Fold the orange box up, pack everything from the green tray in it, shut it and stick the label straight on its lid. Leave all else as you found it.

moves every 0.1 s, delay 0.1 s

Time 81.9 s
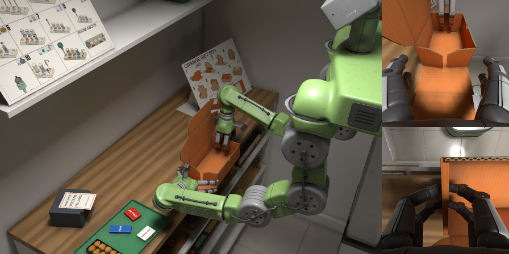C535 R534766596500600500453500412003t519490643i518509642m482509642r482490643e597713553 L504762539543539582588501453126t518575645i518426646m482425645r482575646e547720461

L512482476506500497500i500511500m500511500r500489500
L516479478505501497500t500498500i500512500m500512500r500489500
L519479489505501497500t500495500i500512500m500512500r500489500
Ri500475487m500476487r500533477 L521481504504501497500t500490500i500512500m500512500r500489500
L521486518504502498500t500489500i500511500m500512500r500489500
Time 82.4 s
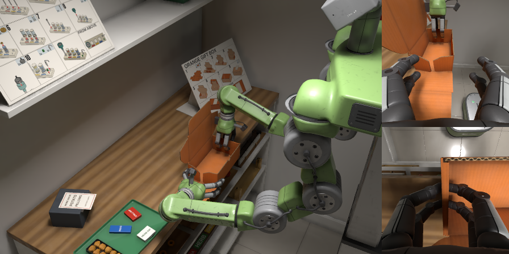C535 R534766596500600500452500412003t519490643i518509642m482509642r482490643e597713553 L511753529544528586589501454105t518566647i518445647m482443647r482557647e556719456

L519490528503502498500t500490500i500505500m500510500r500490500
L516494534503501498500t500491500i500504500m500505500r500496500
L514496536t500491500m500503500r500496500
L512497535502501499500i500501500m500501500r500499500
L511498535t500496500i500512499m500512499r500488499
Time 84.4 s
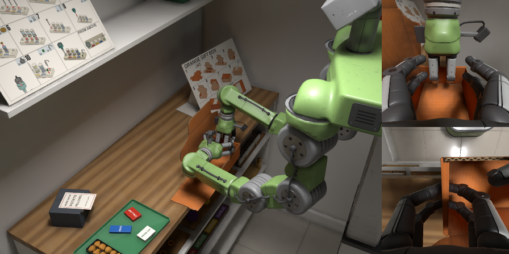C535 R534766596500600500453500412003t519490643i518509642m482509642r482490643e597713553 L530749585549517586587500450072t518544647i518456647m482457647r482544647e549719476

L509502517
L509505516
L508507514
L506509508m500499500
L504511503
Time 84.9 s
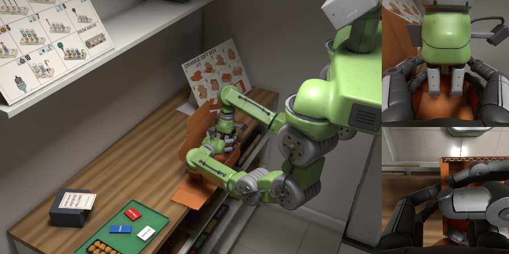C535 R535766596500600500452500412003t519490643i518509642m482508642r482490643e597713553 L533751594549517586587500450072t518544647i518456647m482458646r482545647e548718481

Ri500477488m500478489r500534475 L503513500r500498500
L503516499m500496500
L503517498
Rt500520489i500472482m500472482r500531480 L503515498m500494501r500495501
L503507497
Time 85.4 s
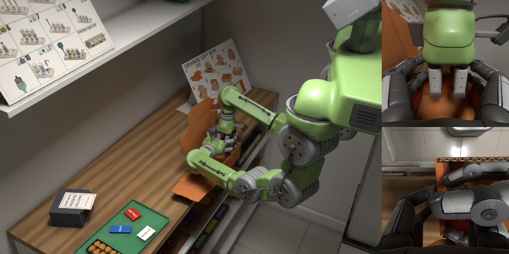C535 R535766596500600500452500412003t519489643i518509642m482508643r482489643e597713553 L533752595548516586587500451072t518544647i518456647m482459646r482547646e547718483

L501497495m500493501r500494501
L494490485m500493501r500495501
L487485474m500495500r500496500
L483484465m500501500r500501500
L482485464m500503500
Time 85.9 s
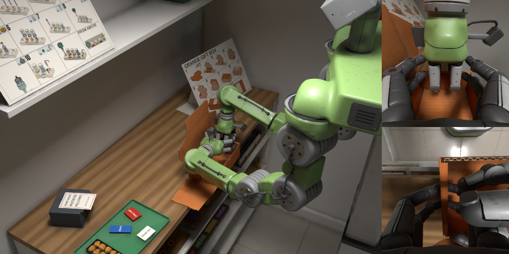C535 R534766596500600500453500412003t519489643i518508642m482508642r482489643e597713553 L530749589548517586587500451072t518544647i518456647m482452647r482541647e549719478

L488490475r500503500
L495495490m500502500
hold
hold
R500499500 L494501483501505510500t500499500i500502500r500499500
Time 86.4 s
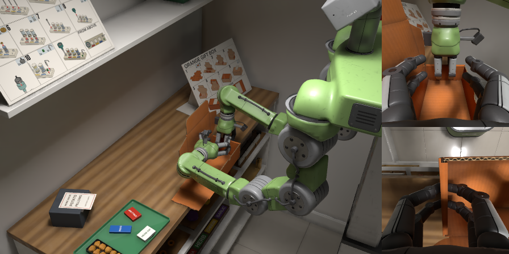C535 R534766596500600500453500412003t519489643i518508642m482508643r482489643e597713553 L525744579549517586587500451072t518544647i518456647m482455647r482544647e549719473

L487500466503511520500t500493500i500507500m500506500r500493500
R499499499 L482500459503513525500t500488500i500512500m500511500r500488500
R499499499 L481500459503513525500t500488500i500512500m500511500r500488500
R499499500 L480500460503514525500t500490500i500510500m500512500r500490500
R499499501 L480500461502514525500i500505500m500506500
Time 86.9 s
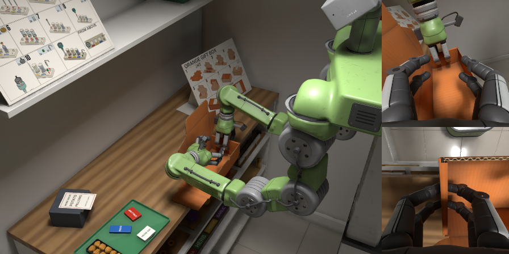C535 R534766596500600500453500412003t519489643i518508642m482508643r482489643e597713553 L518745564554531578573529438052t518534647i518466647m482464647r482534647e546718469

R499499501 L479500461502514525500i500503500m500506500
R499499500 L478500461502514525500t500495499i500507499m500507498r500492498
R499499500 L476499460502515526500t500499500i500501500m500502500r500499500
L475499458502515527500
R500499500 L474498458503515527500
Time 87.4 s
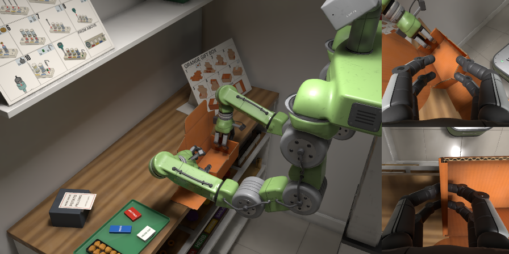C535 R533766597500600500453500412003t519489643i518508642m482508643r482489643e596713554 L506746543553553566534558426036t518526646i518474646m482474646r482525646e542715466

R499499500 L474499459502515526500t500501500i500499500
R499499500 L472498459502515526500
R499499500 L472498459502515526500
R500500501499500501500 L474498462502514524500
R501500502497500502500 L478499467502512521500
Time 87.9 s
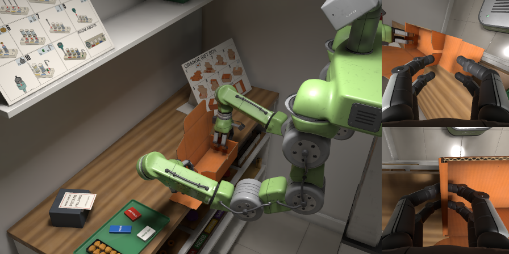C535 R532765597500600500453500412003t519489643i518508642m482508643r482489643e595712554 L491746520538573557483566427040t518528647i518472646m482472647r482528647e539713462

R502499503493500504500 L487499480501508513500
R503499505489500506500
R504500507487500508500
R505501507487500508500
R505500506487500508500
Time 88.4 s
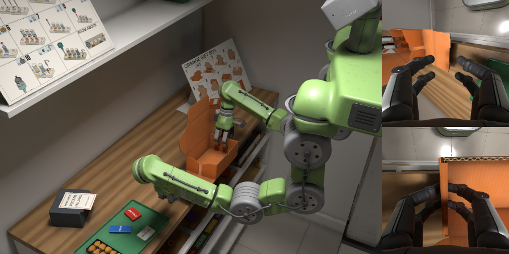C535 R532766599492599485453483413003t519489643i518508642m482508643r482489643e596711558 L484746511530579554462562431040t518528647i518472646m482472647r482528647e539714460

R504500505487500507500
R504501505487500507500
R504501505488500507500 L501501500
R503500503492500505500 L506511508506500497500
L511522518511500494500
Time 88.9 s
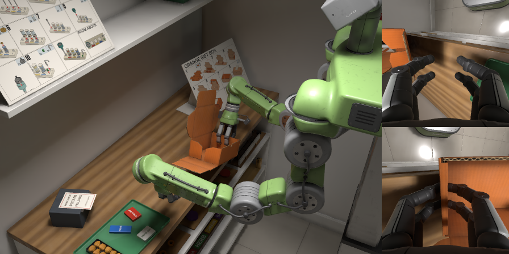C535 R534766601479590462457457420003t519489643i518508642m482508643r482489643e596709566 L484746511530579554462562431040t518528647i518472646m482472647r482528647e539714460

L513527521513499493500
L513526521513499493500
L513525521512500494500
L512523520510500495500
L508514512506499497500
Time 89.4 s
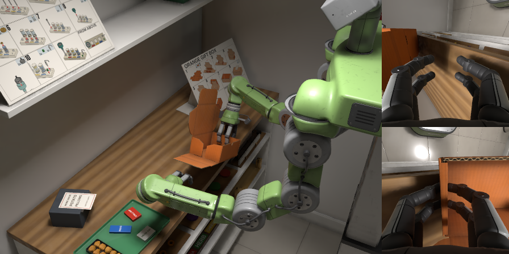C535 R534766602478589460458455422003t519489643i518508642m482508642r482489643e596709566 L491759523539561569470579447040t518528647i518472646m482472647r482528647e541722460

L504504504
Rt500521488r500531481 L502499500501500500500
hold
hold
R499498497505500497500t500516492i500478488m500478488r500524487
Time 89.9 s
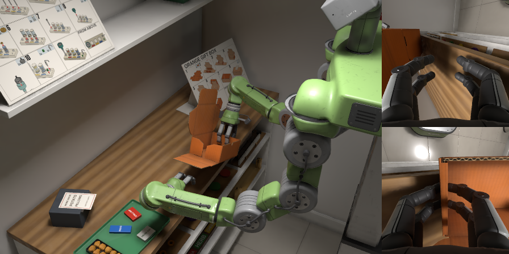C535 R534766602478589460458455422003t519489643i518509642m482508643r482489643e596709566 L493762527540556573473583451040t518528647i518472646m482472647r482528647e542723460

R498497495509500495500t500506498i500492497m500492497r500509497e499506489
R499498495507500497500t500499500i500501500m500501500r500500501
R500499496t500499500r500499500
R500499497499500500500t500498499i500501499m500501499r500498499
R500501497498501501500t500498500i500501499m500501499r500498499
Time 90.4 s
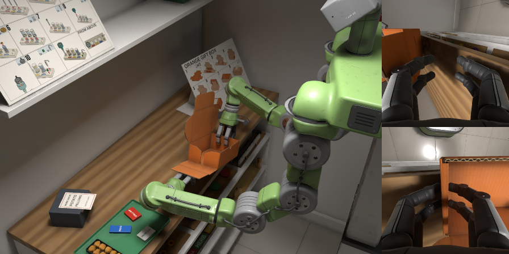C535 R533766600482593469456464418007t519488643i518511643m482510644r482487645e596711563 L493762526540556573473583451040t518528647i518472646m482472647r482528647e542724460

R500501498498501501500t500493501i500507501m500508501r500494500
R500501497t500487503i500514503m500514503r500487502
R499503495503500498500i500514503m500514503
R499506493507500496500m500510502r500491502
R499508492509500496500t500497501i500506501m500506501
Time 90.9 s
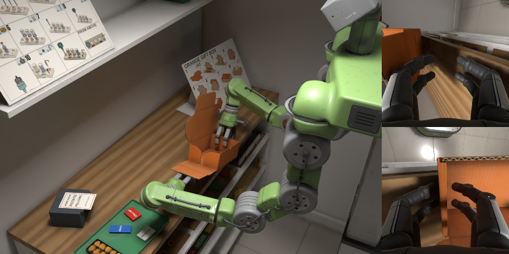C535 R533767599483593468455464418030t519476646i518522645m482522645r482477645e596712562 L493762527540556573473583451040t518528647i518472646m482472647r482528647e542724460

R498508492510500495500t500498501i500503501r500498501
R498507493511500494500
R498504496513500493500
R499504496513500492500
R499506496513500492500i500501501m500501501
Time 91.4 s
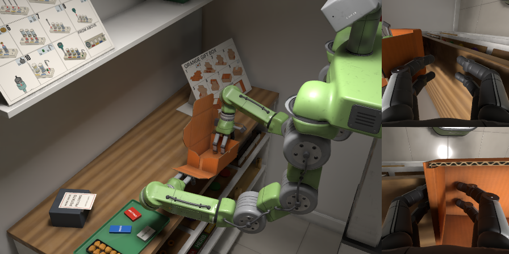C535 R532771596492599487453485413039t519472647i518527646m482527646r482472646e596714556 L493762526540556573473583451040t518528647i518472646m482472647r482528647e542724460

R500508496514500492500
R500508497513500493500m500502501
R501506498508500495500
Ri500502501m500503501 Lm500500499
R502507500501500499500i500503502 Li500499501
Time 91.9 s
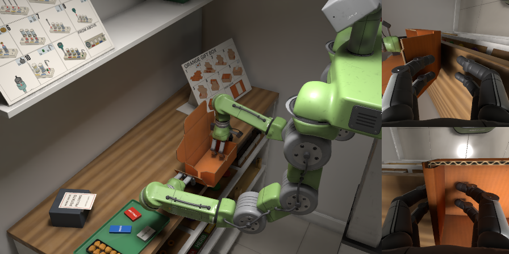C535 R531771595504600508452509413038t519472647i518526646m482526646r482472647e595716552 L493762526540556573473583451039t518528647i518473646m482472647r482528647e542724460

Rm500504502
Ri500504502m500505502
L501498502t500503500i500496500m500497501r500503500
Ri500505502m500506502 L502488506499500501500t500507500i500490500m500492501r500507500
L505478512498500501500i500489499m500493500
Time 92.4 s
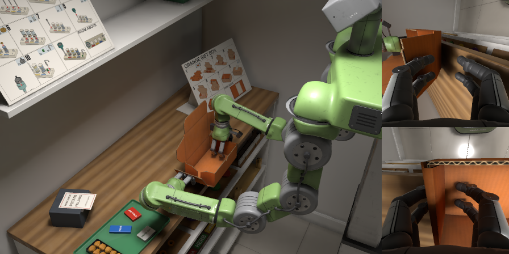C535 R531771595504600509453510413038t519472647i518526646m482526646r482472647e595716552 L493762526540556573473583451042t518529647i518471647m482472647r482529647e542724460

Rm500507502 L510480519i500490499
Ri500506503 L514488524i500493499
Rm500508502 L516492527499501501500m500499500
Ri500506503 L515493528498501502500i500498500
L515494527496500502500
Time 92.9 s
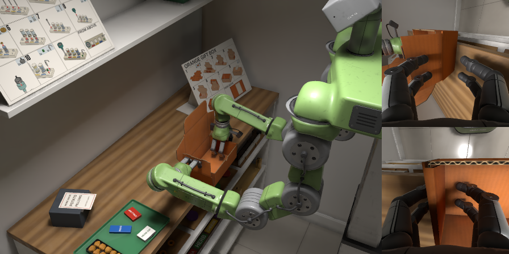C535 R531771595504600509452510413039t519472647i518527646m482527646r482472647e595716552 L499754538540559571471581449058t518535647i518461646m482465646r482534647e544723463

Ri500506503m500508502 L515496526495499502500i500501501
L514500524494499503500
Ri500507503 L513503522493500505500i500501501
Ri500507502m500508502 L511506520488500507500
L509510517484500509500
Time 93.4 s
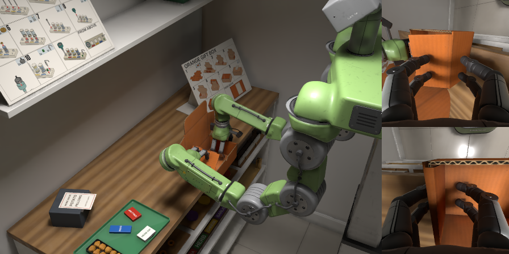C535 R531771595504600509452510413039t519472647i518527647m482527647r482472647e595715552 L506754550535569563466572440055t518535647i518464647m482466646r482535647e546723468

Rm500509502 L506510511483500509500i500501500
Ri500508502 L504508506486500508500i500502500
Rm500508501 L502505503491500505500m500498501
R502508499
hold
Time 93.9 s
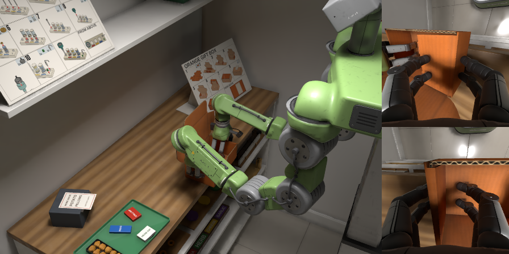C535 R531771595504600509453510413040t519472647i518528647m482528647r482472647e595715552 L508758554525586545458551425055t518535647i518464647m482465647r482535647e547720474

hold
L500503500496500503500t500495500i500506500m500506500r500495500
L500507500492500505500i500511500m500511500
L500509500490500506500t500495500i500503500m500503500r500495500
L500509500490500506500t500495499i500508498m500508498r500491498
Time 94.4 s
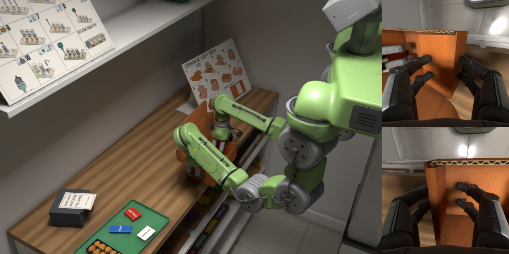C535 R531771595504600509452510413040t519472647i518528647m482529647r482472647e595715552 L508760554521590538456544422047t518531647i518469647m482469647r482532647e547720476

L500509500490500505500t500495499i500505498m500505498
L500509500490500505500t500493499i500510498m500510498r500491498
Rm500506502 L501509500491500505500
L501509500492500505500i500507499
L501507500495500503500i500504499
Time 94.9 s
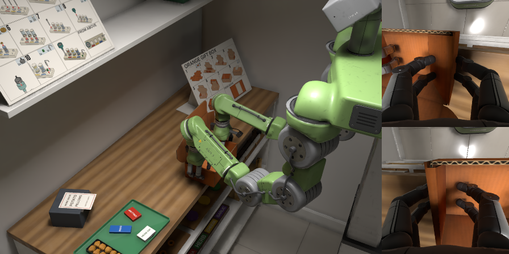C535 R531771595504600509452510413040t519472647i518528647m482529647r482472647e595715552 L507764553512597522453525415033t518525646i518475646m482475646r482524645e547718481

L501504501498500501500t500497499i500503499r500495499
Lt500497499i500503499m500503499r500494499
Lt500492498i500508499m500508498r500489498
Rm500506501 Lt500491498i500509499m500509498r500488498
L501501501t500491498i500509498m500509498r500488497
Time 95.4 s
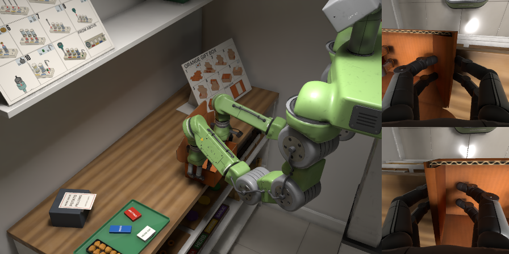C535 R531771595504600509453510413039t519472647i518528647m482528647r482472647e595716552 L507765553510598518452520415026t518522645i518480645m482480645r482521645e547718482

L501501501499500500500t500492498i500508498m500508498r500488497
Ri500508502 L500500501497500501500t500492497i500508497m500508497r500487496
L500500500496500502500t500492497i500508497m500508497r500487496
L500500500496500503500t500492497i500509497m500509497r500487496
Ri500508502 L500500499496500503500t500492497i500510496m500510496r500487495
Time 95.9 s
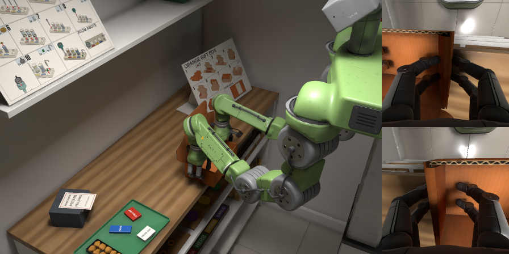C535 R531771595504600509453510413040t519472647i518528646m482528646r482472647e595716552 L507766552507599513452515414017t518517644i518484644m482484644r482516644e547717483

L499500498496500502500t500491497i500511496m500512496r500486495
Rm500505502 L499500498495500502500t500491496i500513495m500513495r500485494
L499500498495500503500t500490496i500514495m500514495r500484494
Rm500504502 L500500499495500503500i500515494m500516494r500483493
L500499499494500503500t500489495i500516493m500517493r500482492
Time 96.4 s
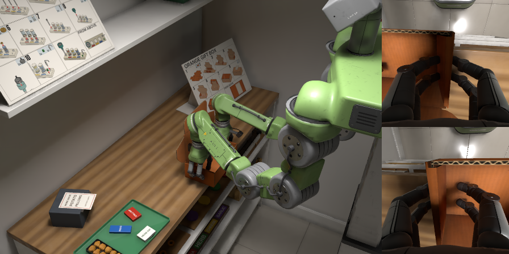C535 R531771596504600509453510413041t519472647i518529646m482529647r482472647e595715552 L506766552502600505452505413016t518516644i518484644m482484644r482515644e547716486

Lt500488495i500517493m500518493r500480491
L499500498498500501500t500487494i500518493r500479490
Rm500503502 L499499498t500486493i500519492m500519492r500478489
Li500520491m500520491r500477488
Ri500506502m500503501 Lt500485492i500521490m500522490r500476487
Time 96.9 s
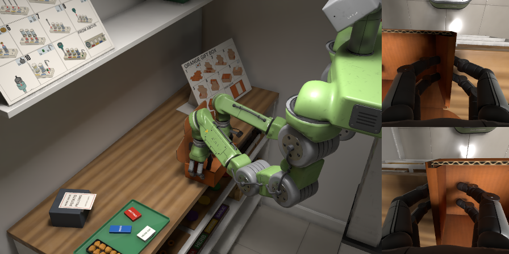C535 R531771595504600509453509412040t519472647i518529646m482529647r482472647e595716552 L507766552500600501452501412015t518516644i518485643m482484644r482515645e547715488

L499499498502501499500t500484492i500522490r500475486
Rm500503501 L499499497506500497500t500483491i500523489m500523489r500474485
Rm500502501 L498498497509500495500i500524489m500524489r500472485
Ri500506503 L498498497509500495500t500482491i500526488m500526488r500472484
L498498497509500495500i500527487m500527487r500472484
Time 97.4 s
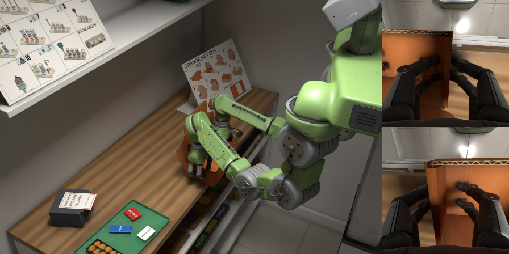C535 R531771595504600509453509412040t519472647i518528646m482529647r482472647e595716552 L506766552506599510452512413014t518514643i518485644m482485644r482514644e547716484

L499498498510500495500t500483491i500527486m500527486r500472484
L500497499507500496500t500484491r500473484
Lt500485491r500473484
Ri500508502 Li500523487m500523487
Lt500485492
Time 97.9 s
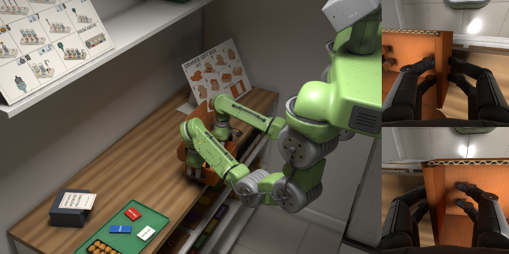C535 R531771595504600509453510412039t519472647i518527647m482528647r482472647e595715552 L506765551511597521453524415004t518510641i518490642m482490642r482510642e547718480

hold
Ri500508502
Ri500509502
L500499501498500501500
L501500501494500503500
L501500502492500505500
L502500502491500506500
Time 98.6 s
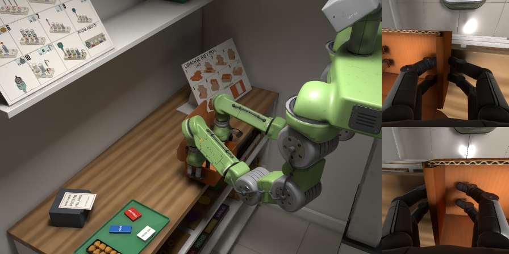C535 R531771595504600509453510412039t519472647i518527646m482528647r482472647e595715552 L506766551508599515453517414004t518510642i518491642m482490642r482510642e547717481

L502500502491500505500
L502499502491501505500
Ri500509502 L501500502493501504500t500484491m500522488r500472483
hold
Ri500510503
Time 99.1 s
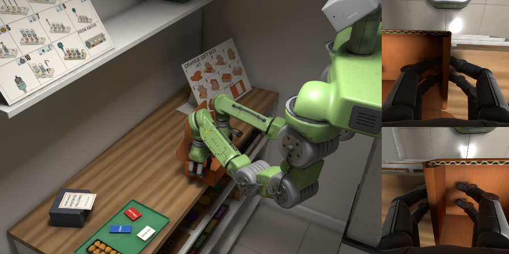C535 R531771595504600509453510412039t519472647i518528646m482528647r482472647e595716552 L506766551500600500451500413003t518511642i518491641m482491641r482511643e547715487

L501499500
Rt500499500i500511502m500504501r500499500
R503495500t500494500i500517502m500510501r500493500
R504476501t500488500i500525501m500518501r500488500 Li500521488m500521489r500471481
R503457501t500485500i500522499m500517500r500485500
R504450498i500505498m500509499
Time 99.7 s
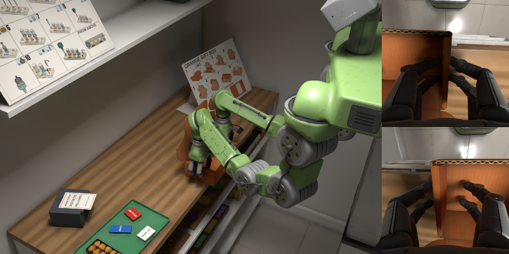C535 R532764596505599509452510413065t519464647i518545648m482540648r482465647e595714552 L506766552500600500451500413003t518511642i518491641m482491641r482510643e548715487

R504459495498507500500i500496499m500502499
R503474494495517501500
R501486495492523503500i500496500
R500493497488526504500m500499500
R500495498485527504500
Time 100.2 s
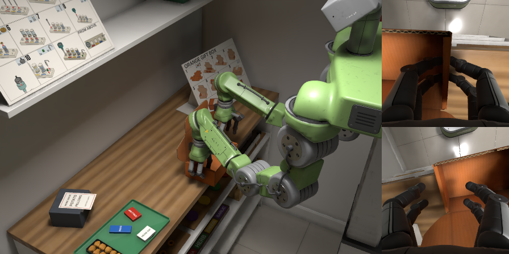C535 R533749593502600500431501427073t519456647i518545647m482545647r482457647e595704553 L506766551500600500451500413003t518511642i518491641m482491641r482510643e548715487

R501495499483526504500
R501494499481525505500
R502494498480524506500e504495513
R503495498479522506500e506500512
R503496498478521507500e507502511 Lt500483490i500520489m500521489
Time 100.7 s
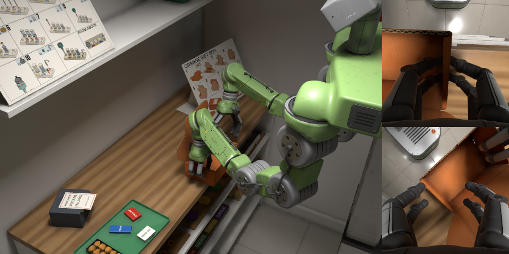C535 R532746592486594468407477471073t519456647i518545647m482544647r482456647e596697559 L506766552500600500451500413003t518511642i518491641m482491641r482510643e548715487

R502496498477520507500e508503510
R503498497476519506500e508504509
R503498496475518506500
R502500493474517506500
R500502489473516505500
